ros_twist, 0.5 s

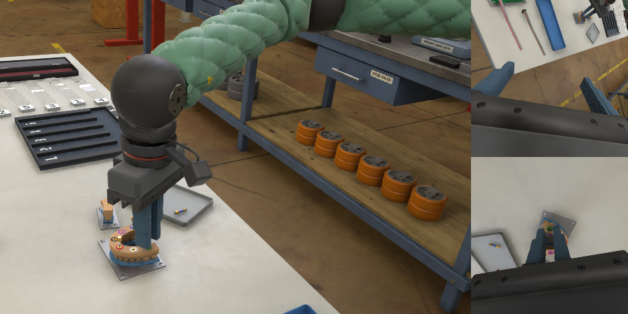R 931 -493 849, 0 0 -100, 92 38 0, 13. L 799 32 1055, 26 -69 -68, -65 -64 40, 110. Camera 1231 -39 1255, -63 -63 -45, -73 67 9

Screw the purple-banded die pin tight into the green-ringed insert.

right_twist: {linear: {x: -0.001, y: 0.001, z: 0.000}, angular: {x: 0.01, y: -0.01, z: 2.06}}
right_gripper: {position: 0.012}
left_twist: {linear: {x: 0.000, y: 0.000, z: 0.000}, angular: {x: 0.00, y: 0.00, z: 0.00}}
left_gripper: {position: 0.110}
